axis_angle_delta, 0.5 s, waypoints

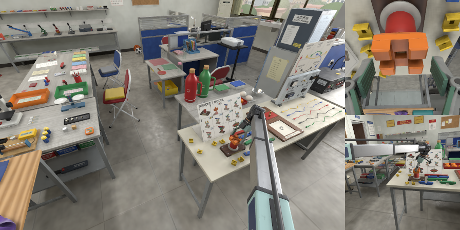R 889 102 123, -31 27 -91, -66 -75 0, 76. Base. Camera 33 206 926, 71 32 -63, 42 -91 0

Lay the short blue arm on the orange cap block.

position: 0.7 -5.3 2.9; rotation: -0.67 -0.74 -0.06 31.9; gripper: 3.8
base: 0.0 0.0 0.0
